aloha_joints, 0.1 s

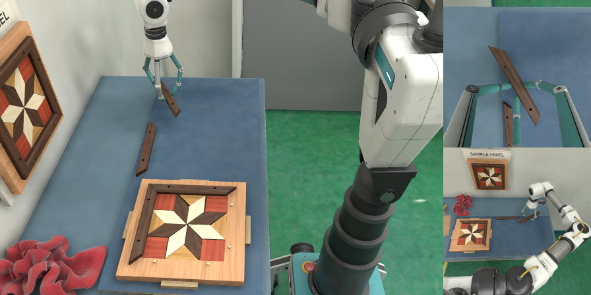R joints 83 60 -82 83 -95 89 53, 569 -361 75, 1 0 -100, -86 51 -1, 31, tips 0 -21 199, 20 12 200, -19 10 199. Torso joints 340. Base. Camera 336 621 799, 4 -72 -70, -100 -4 -2
[1.453, 1.055, -1.432, 1.451, -1.663, 1.554, 0.929, 0.18, 0.000, -0.021, 0.199, 0.020, 0.012, 0.200, -0.019, 0.010, 0.199, 0.340, 0.000, 0.000, 0.000]

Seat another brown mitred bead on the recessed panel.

[1.465, 1.044, -1.461, 1.557, -1.653, 1.551, 0.822, 0.09, 0.000, -0.019, 0.199, 0.014, 0.007, 0.198, -0.014, 0.010, 0.198, 0.341, 0.000, 0.000, 0.000]
